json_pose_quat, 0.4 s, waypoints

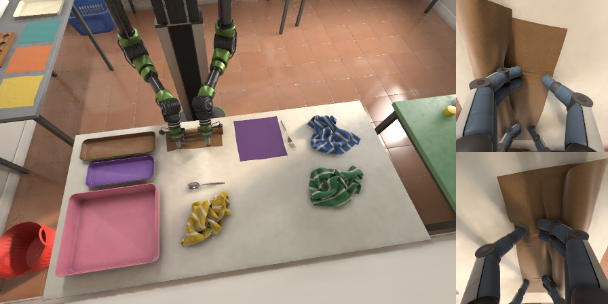R 442 -81 16, 0 0 -100, -100 0 0, 19, tips 0 -18 145, 12 17 146, -12 18 146. L 446 71 17, 0 -1 -100, 100 0 0, 31, tips 0 25 145, 12 -24 146, -12 -23 146. Base. Camera 1044 117 1057, -44 5 -90, 13 99 -1
{"right": {"position": [0.442, -0.081, 0.016], "rotation": [0.001, 0.707, -0.707, 0.002], "gripper": 0.019, "thumb": [0.000, -0.018, 0.145], "index": [0.012, 0.017, 0.146], "middle": [-0.012, 0.018, 0.146]}, "left": {"position": [0.446, 0.071, 0.017], "rotation": [0.003, 0.707, 0.708, -0.001], "gripper": 0.031, "thumb": [0.000, 0.025, 0.145], "index": [0.012, -0.024, 0.146], "middle": [-0.012, -0.023, 0.146]}, "base": [0.000, 0.000, 0.000]}

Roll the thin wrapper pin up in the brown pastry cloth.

{"right": {"position": [0.441, -0.081, 0.014], "rotation": [0.003, 0.707, -0.707, 0.001], "gripper": 0.029, "thumb": [0.000, -0.023, 0.146], "index": [0.012, 0.022, 0.147], "middle": [-0.012, 0.022, 0.147]}, "left": {"position": [0.445, 0.072, 0.015], "rotation": [0.002, 0.706, 0.708, -0.003], "gripper": 0.032, "thumb": [0.000, 0.025, 0.146], "index": [0.012, -0.023, 0.147]}}
